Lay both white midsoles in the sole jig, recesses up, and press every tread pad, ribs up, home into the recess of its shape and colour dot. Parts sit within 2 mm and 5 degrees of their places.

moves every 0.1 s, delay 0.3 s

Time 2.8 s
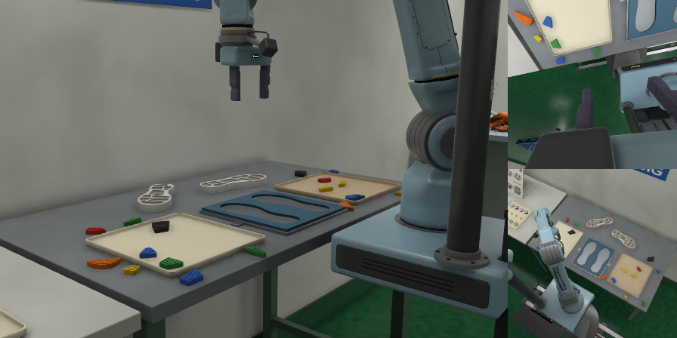C512 R493523509499600500565500576072e570445521

R500522500e500522500
R500526500e499522500
R500526500e499522500
R500521500e500521500
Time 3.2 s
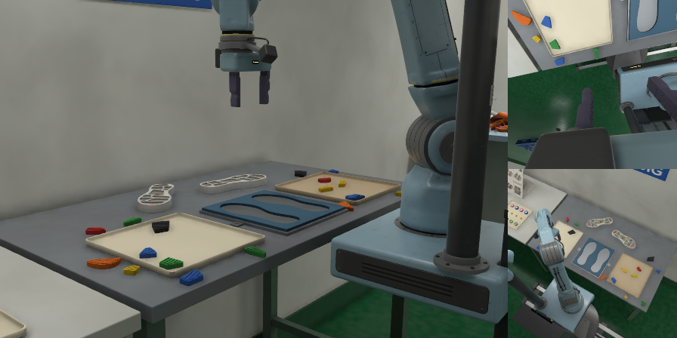C512 R493527509499600500565500576072e569449521

R500520500e500521500
R500520500e500521500
R500521500e500521500
R500520500e500521500
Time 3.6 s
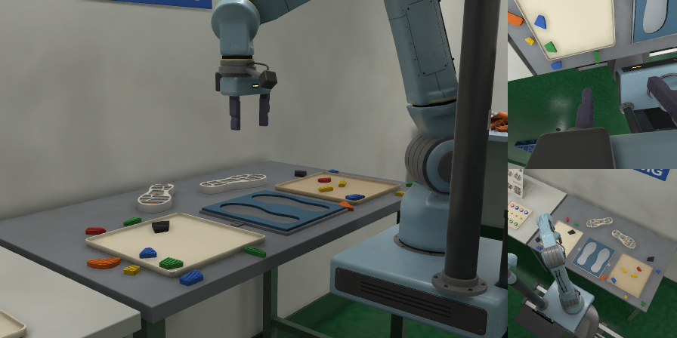C512 R493538509499600500564500576072e569458521

R500520500e500521500
R500518500e501521500
R500512500e502518500
R500505500
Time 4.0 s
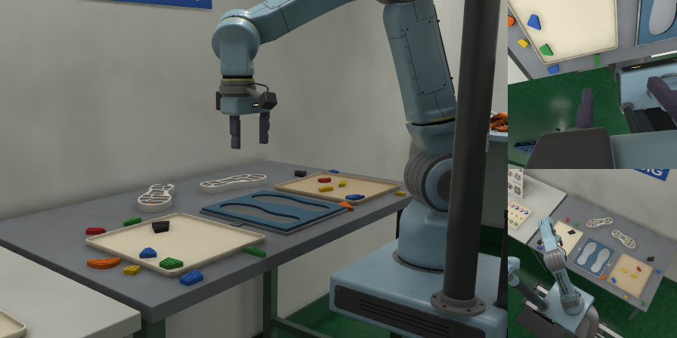C512 R493548509499600500565500576072e569469521

hold
hold
hold
hold
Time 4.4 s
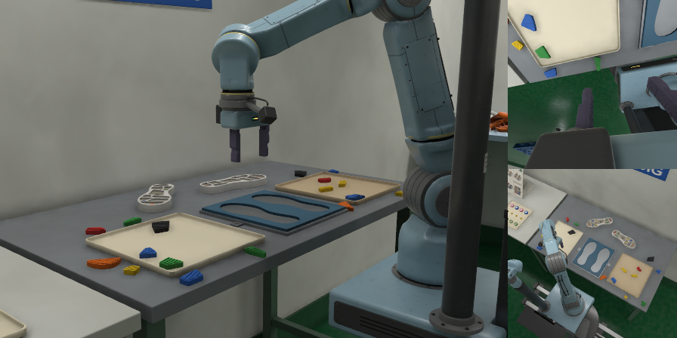C512 R493552509499600500565500576072e570474521

R497500506500496500500
R493500513499491499500
R488504526499483498500
R482509537499476498496
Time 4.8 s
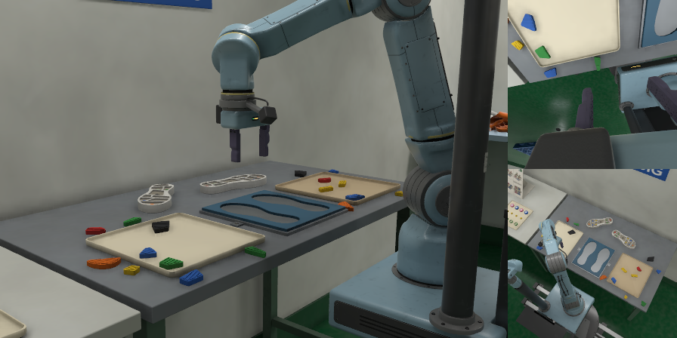C512 R493552509499600500564500577072e570474521

R478512546499470498500
R476514551498466498500
R476514553499465497500
R475514554500465497500
